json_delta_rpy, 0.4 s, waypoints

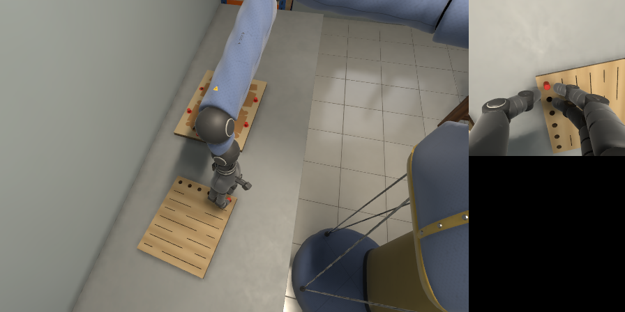R 628 -63 61, 3 6 -100, 41 91 7, 20, tips 0 -22 176, 15 21 178, -15 20 178. Base. Camera 495 257 904, 14 -48 -86, -97 -22 -4

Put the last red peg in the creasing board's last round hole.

{"arm": {"position": {"x": 0.1, "y": 0.9, "z": -22.9}, "thumb": {"thumb_x": 0.0, "thumb_y": -0.6, "thumb_z": 0.1}, "index": {"index_x": 0.0, "index_y": 0.1, "index_z": 0.1}, "middle": {"middle_x": 0.0, "middle_y": -0.6, "middle_z": 0.0}}}
